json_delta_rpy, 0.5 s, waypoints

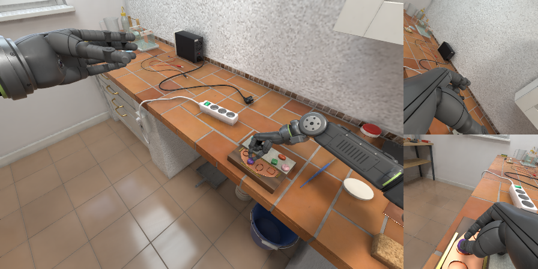R 497 -202 62, -32 42 -85, 78 63 1, 0, tips 13 31 105, 14 47 106, 6 37 62, -8 33 55, -18 33 50. L 404 82 450, 15 -98 -11, -98 -16 11, 81, tips 13 10 103, 18 -89 104, 3 -89 105, -11 -90 102, -24 -88 86. Base. Camera 135 -6 542, 71 -5 -71, -7 -100 0

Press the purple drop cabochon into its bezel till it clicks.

{"right": {"position": {"x": 0.1, "y": -0.1, "z": -14.1}, "rotation": {"roll": 0.4, "pitch": -0.1, "yaw": -0.8}, "thumb": {"thumb_x": -0.2, "thumb_y": -0.3, "thumb_z": 0.0}, "index": {"index_x": -0.8, "index_y": 0.9, "index_z": 0.0}, "middle": {"middle_x": 0.0, "middle_y": 0.2, "middle_z": -0.3}, "ring": {"ring_x": 0.0, "ring_y": 0.0, "ring_z": 0.1}, "little": {"little_x": 0.1, "little_y": 0.0, "little_z": 0.1}}, "left": {"position": {"x": 0.0, "y": -0.3, "z": 0.0}}, "base": {"forward": 0.0, "left": -0.4, "turn_left": 0.0}}
